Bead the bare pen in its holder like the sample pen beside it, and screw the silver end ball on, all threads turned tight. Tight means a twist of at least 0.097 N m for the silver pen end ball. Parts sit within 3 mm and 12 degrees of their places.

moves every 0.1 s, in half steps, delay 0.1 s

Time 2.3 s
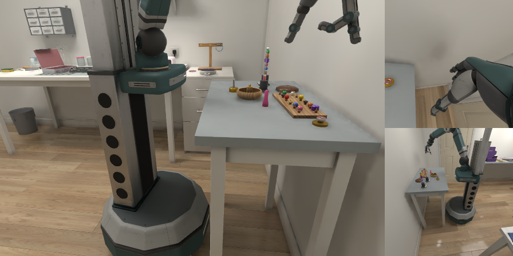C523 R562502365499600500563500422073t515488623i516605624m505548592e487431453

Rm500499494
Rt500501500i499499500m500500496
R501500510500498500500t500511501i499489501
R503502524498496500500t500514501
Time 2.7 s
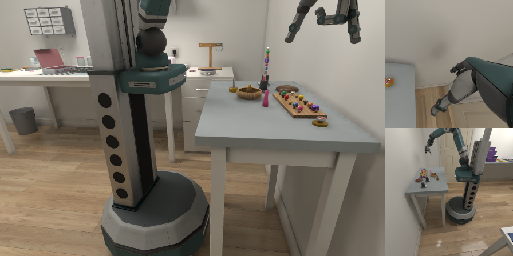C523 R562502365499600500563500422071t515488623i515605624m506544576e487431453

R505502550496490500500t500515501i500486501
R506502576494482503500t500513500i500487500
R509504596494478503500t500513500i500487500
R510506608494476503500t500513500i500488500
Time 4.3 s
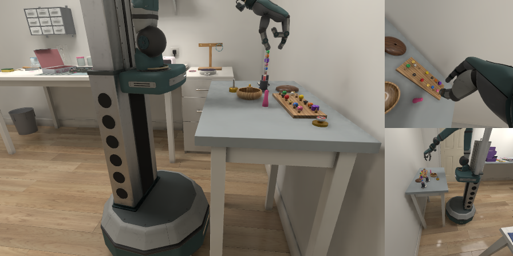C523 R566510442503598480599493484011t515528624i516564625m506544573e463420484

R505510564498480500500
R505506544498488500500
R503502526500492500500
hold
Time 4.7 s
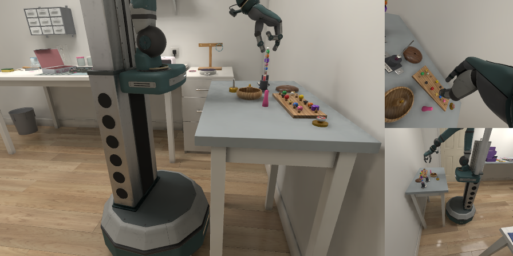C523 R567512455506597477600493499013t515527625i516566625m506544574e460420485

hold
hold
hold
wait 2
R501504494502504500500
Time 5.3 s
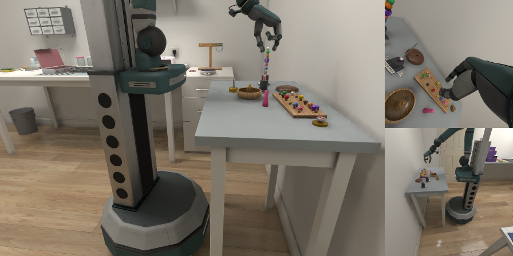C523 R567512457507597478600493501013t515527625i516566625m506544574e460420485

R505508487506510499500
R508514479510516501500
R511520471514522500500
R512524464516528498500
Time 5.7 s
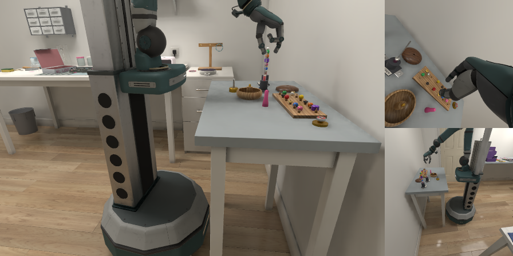C523 R568514454505598482599494492013t515527625i516566625m506544574e462420484

R512524460518530498500
R512524458518530498500
R512524458518530496500
R510526461517530494500
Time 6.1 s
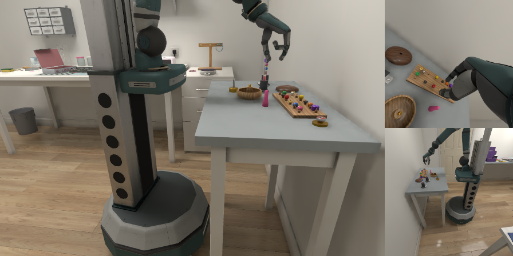C523 R571520446503600495595495469013t515527625i516566625m506544574e470421481

R510526459517530494500
R510526459515530494500
R510528459515530492500
R510532459515530490500
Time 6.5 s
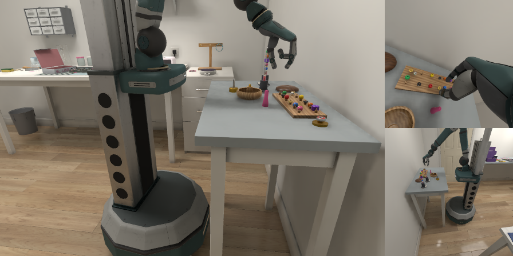C523 R574525439508600506585497448013t515527625i516566625m506544574e477422477

R511538455515530490500
R511546453515530490500
R511550453513530489500
R511552456511526489500
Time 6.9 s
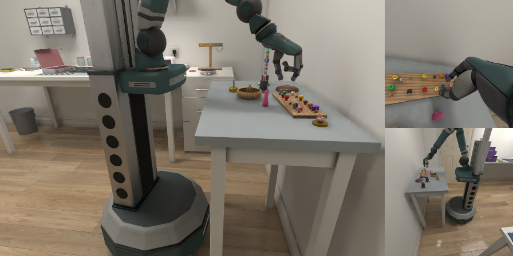C523 R577534430517597515571498430013t515527625i516566625m506544574e485425472

R510552461509520491500
R507542469505514493500
R502526480502508496500
R499512490
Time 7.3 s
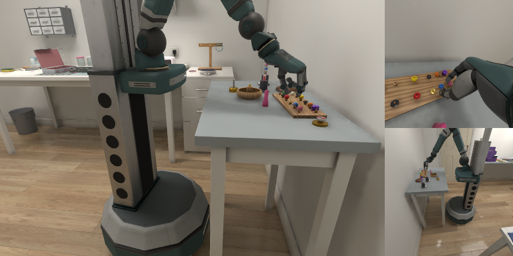C523 R579544423525595517561498421013t515527625i516566625m506544574e494429465

hold
R500500498500500500500
hold
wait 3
R508508499
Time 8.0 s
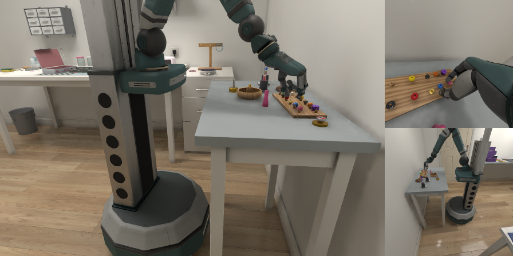C523 R579545422526595517560498420013t515527625i516566625m506544574e495430464

R514516498
R516524498
R512528499
R508524499500500500500
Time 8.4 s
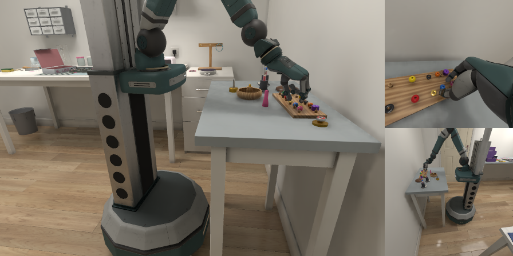C523 R582548422526595518561498421013t515527625i516566625m506544574e499432462

R504518500
R500510500
hold
hold
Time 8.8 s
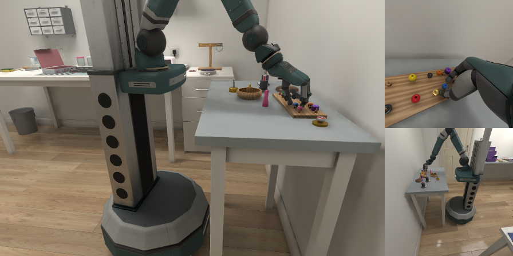C523 R582551421526595518561498421012t515527625i516566625m506544574e501434461

Rt499500499
Rt500506499i500497500
hold
Rt500505500i500496500
Rt499503500i500496500
Rt499503500i500496500
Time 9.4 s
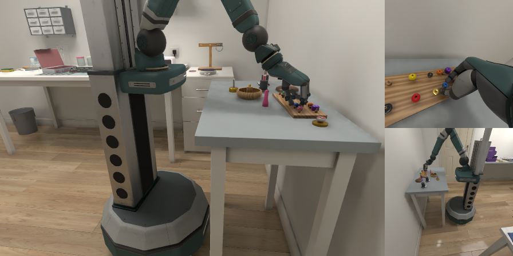C523 R582552422526595518561498421006t516532624i516563625m506544574e501434461

Rt499504500i500496500
Rt499500500i500499500
Rt500504498i501496498m500500498
Rt500506498i501494498m500500497
Rt500507498i501494498m500500497
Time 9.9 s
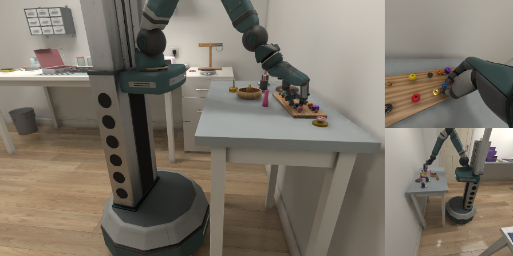C523 R582551422526595518561498421004t516533624i516560625m506544574e501434461

R500498500t500504499i500497499m500500497
R500490500m500500497
R500480500m500500497
R498464502
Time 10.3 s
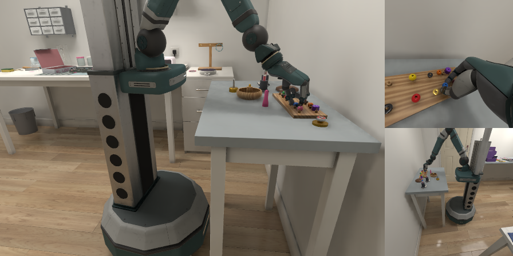C523 R582551422526595518561498421003t515534624i516560625m506544570e501433461

R499448508500498500500
R493434529500494500500
R490424551500492500500
R487424566500488500500
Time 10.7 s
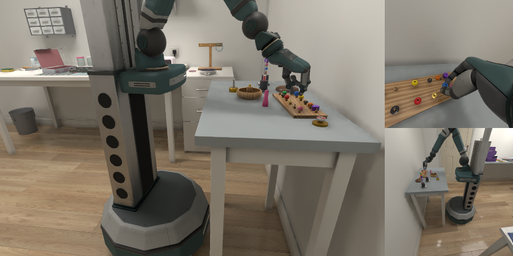C523 R582541424525595518562498422003t515534624i516560625m506544568e494429466

R486432574500486500500
R485442582500484500500
R484446588500484502500t501504499i501496499
R484450590502482502500t501505499i501495499m500500499
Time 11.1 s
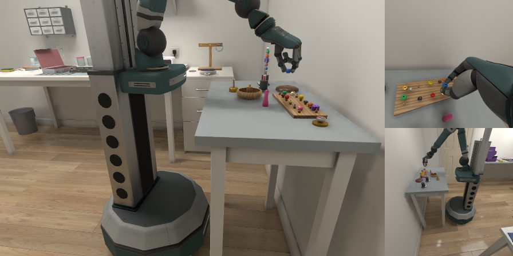C523 R578526439524595520569497428003t515534624i516560625m506544568e480423476

R486450592502482500500t501506499m500500498
R486452592502480500500i500494499m500500497
R484454594500480500500
R484462596500478500500i501494498
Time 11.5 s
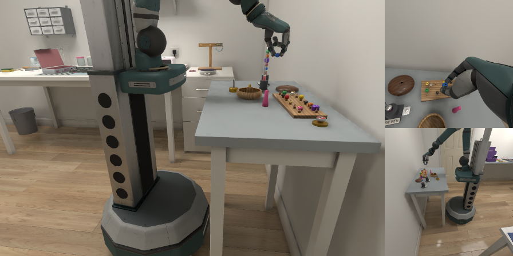C523 R574515458521595523578498438003t516534624i516560625m507544566e467420483

R484472596500478502500
R485486586502480502500
R488496574502482500500
R494500553502486500500
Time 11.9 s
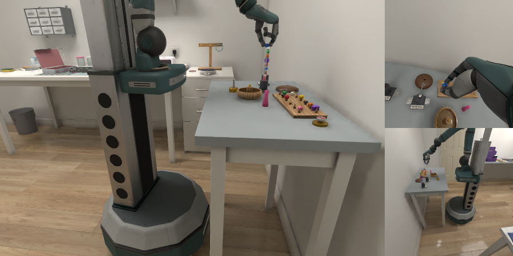C523 R571509476517595526587498450003t516534624i516559625m507544565e457420485

R496502535i500496499
R498502518502496500500t500504499
R499500508i500497499m500500501
Rt500503499m500500502
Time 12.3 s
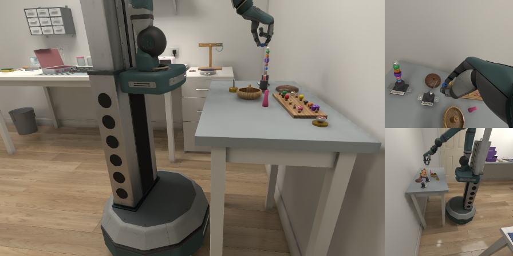C523 R569509484515595527590498456003t516534624i516560625m507544565e455420485

hold
Rt501503499
hold
hold
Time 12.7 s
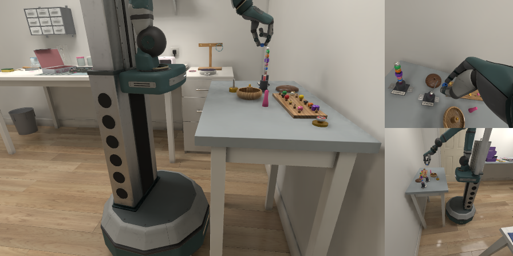C523 R569509484515595527590498456003t516534624i516560625m507544567e455420485

R513504507500498500500
R523508512500496500500
R530514515500496502500
R528514515500496500500
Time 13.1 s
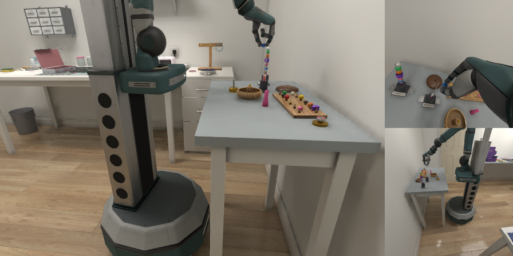C523 R572510485515595527590498457003t516533624i516560625m507544567e458420485

R519516510
R509520505
R500528502
R500538500
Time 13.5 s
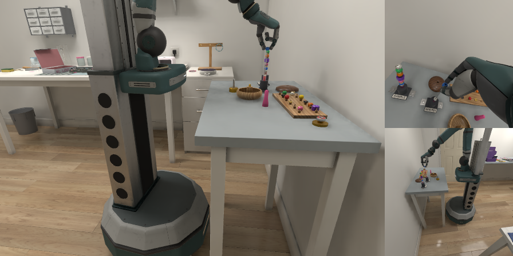C523 R576514487514595528591498459003t516533624i516560625m507544567e465420484

R500556500
R500570500
R500574500
R500568500
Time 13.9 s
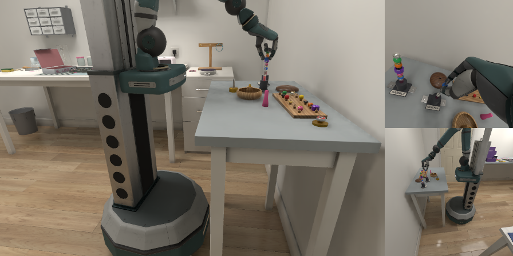C523 R576525487514595528591498459003t516533624i516560625m507544567e472421484

R498552500
R498532500
R500516500
hold
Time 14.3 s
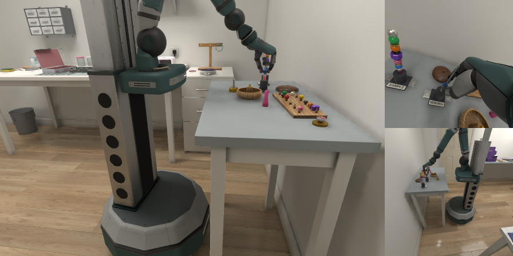C523 R576536487514595528591498459003t516533624i516560625m507544567e481423484

hold
hold
Rt500502500i500498500
Rt501500500i500499500
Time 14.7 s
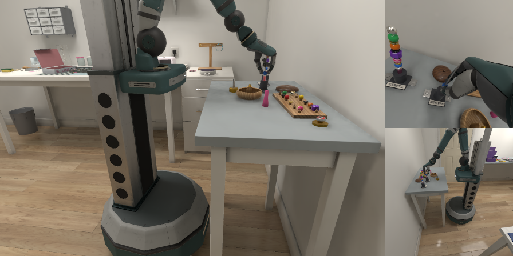C523 R576537487514595528591498459003t516533624i516560625m507544567e482423484

Rt500498500i500502500
Rt500496500i500504500
Rt500496500
Rm500500501
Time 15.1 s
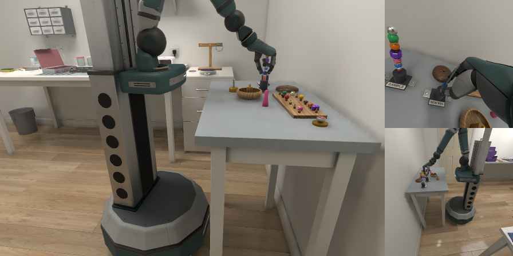C523 R576537487514595528591498459006t516531624i516562625m507544567e482423484

Rt500498500i500502500m500500502
Rt499499500
Rt499499500m500500502
Rm500500502
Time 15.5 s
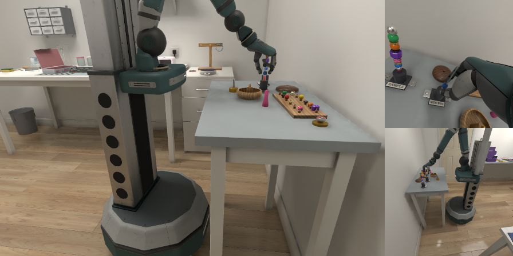C523 R576537487514595528591498459011t516528624i516565625m507544569e482423484

R497498492m500500502
R490494479500504500500m500500502
R485490455500512500500m500500502
R486490427500520500500m499500502
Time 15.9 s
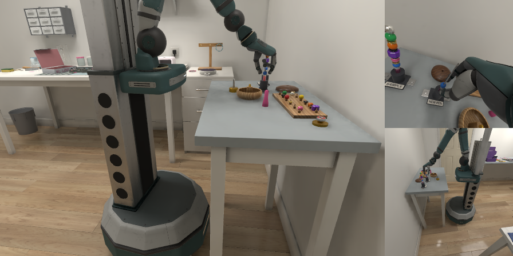C523 R575536486515595527591498458012t515528624i516566625m507544571e481422483

R493494404500524500500m499500502
R504502393500528500500
R510508386500528500500m500500502
R514512386500526500500
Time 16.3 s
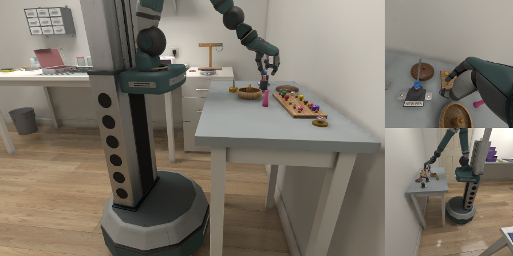C523 R574535468519595525582498443012t515528624i516566625m506544573e480422481

R513516384500526500500
R511522384500526498500
R508526394500522498500
R504530411500518500500
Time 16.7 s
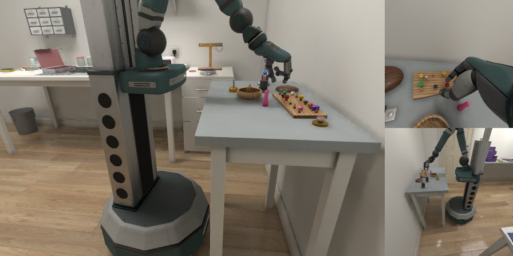C523 R577539445524595522570499429012t515528624i516566625m506544574e487425474

R502528431498514500500
R501522454498508498500
R497514474
R497506488500502500500
